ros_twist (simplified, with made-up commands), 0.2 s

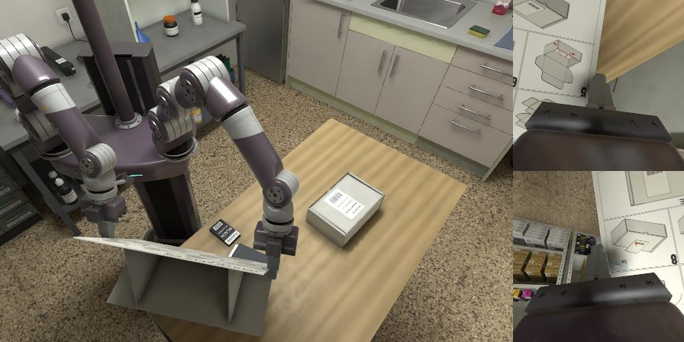R 382 66 238, 37 -9 -92, 19 98 -1, 0. L 468 494 244, 40 -6 -91, 18 98 2, 0. Base. Camera 821 474 993, -67 -3 -74, -3 100 -1

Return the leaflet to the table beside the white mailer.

right_twist: {linear: {x: 0.003, y: 0.002, z: -0.001}, angular: {x: 0.00, y: 0.00, z: 0.00}}
right_gripper: {position: 0.000}
left_twist: {linear: {x: 0.000, y: 0.000, z: 0.000}, angular: {x: 0.00, y: 0.00, z: 0.00}}
left_gripper: {position: 0.000}
cmd_vel: {linear: {x: -0.005, y: 0.000}, angular: {z: 0.06}}
